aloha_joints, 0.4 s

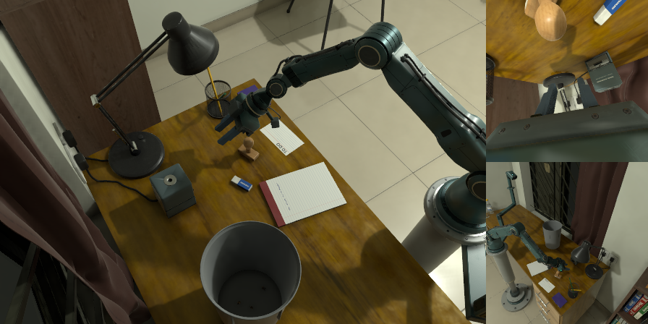R joints 26 57 85 -36 5 -35, 633 -124 113, 64 34 -69, -41 91 7, 40. Camera 408 550 1064, 13 -53 -84, -98 -22 -1
[0.451, 0.996, 1.491, -0.630, 0.081, -0.603, 0.36]

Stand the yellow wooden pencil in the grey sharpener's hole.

[0.616, 0.936, 1.596, -0.720, -0.082, -0.520, 0.36]
